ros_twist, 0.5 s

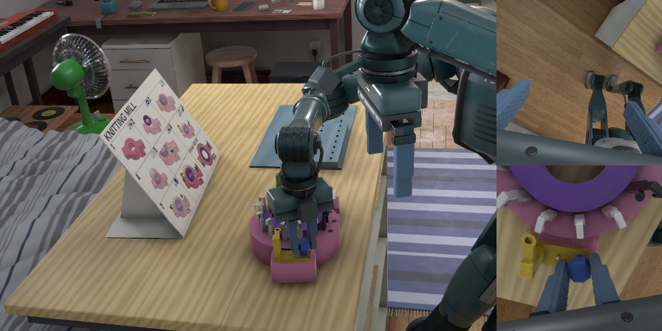R 461 31 79, 0 -1 -100, -98 -19 0, 24. L 387 331 388, 0 0 -100, 0 -100 0, 110. Base. Camera 608 1077 800, -5 -89 -46, -99 11 -10

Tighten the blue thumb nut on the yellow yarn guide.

right_twist: {linear: {x: 0.000, y: 0.000, z: 0.000}, angular: {x: 0.00, y: 0.00, z: -0.34}}
right_gripper: {position: 0.014}
left_twist: {linear: {x: 0.000, y: 0.000, z: 0.000}, angular: {x: 0.00, y: 0.00, z: 0.00}}
left_gripper: {position: 0.110}
cmd_vel: {linear: {x: 0.000, y: 0.000}, angular: {z: 0.000}}
